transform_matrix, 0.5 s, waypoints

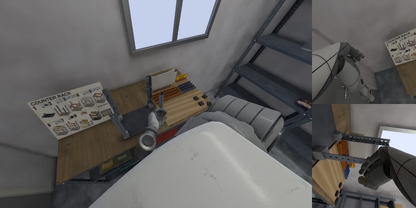R 308 -295 1042, -14 -87 -48, 96 -24 16, 6, tips 17 41 133, 24 62 135, 7 64 135, -11 66 132. L 535 443 1433, 0 0 -100, -100 0 0, 104, tips 9 10 133, 25 -112 135, 7 -113 135, -11 -113 131. Base. Head -42 53. Camera 107 -46 1591, 45 -40 -80, -67 -74 0
right matrix: 0.253 0.958 -0.138 0.308 0.439 -0.240 -0.866 -0.295 -0.862 0.159 -0.481 1.042; gripper: 0.006; thumb: 0.017 0.041 0.133; index: 0.024 0.062 0.135; middle: 0.007 0.064 0.135; ring: -0.011 0.066 0.132
left matrix: 0.000 -1.000 -0.002 0.535 -1.000 0.000 -0.003 0.443 0.003 0.002 -1.000 1.433; gripper: 0.104; thumb: 0.009 0.010 0.133; index: 0.025 -0.112 0.135; middle: 0.007 -0.113 0.135; ring: -0.011 -0.113 0.131
base: 0.000 0.000 0.000
head: -0.732 0.927

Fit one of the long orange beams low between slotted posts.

right matrix: 0.440 0.897 -0.045 0.307 0.647 -0.351 -0.677 -0.401 -0.623 0.269 -0.734 1.005; gripper: 0.013; thumb: 0.016 0.036 0.135; index: 0.024 0.065 0.136; middle: 0.007 0.066 0.136
left matrix: 0.000 -1.000 -0.003 0.536 -1.000 0.000 -0.001 0.442 0.001 0.003 -1.000 1.433
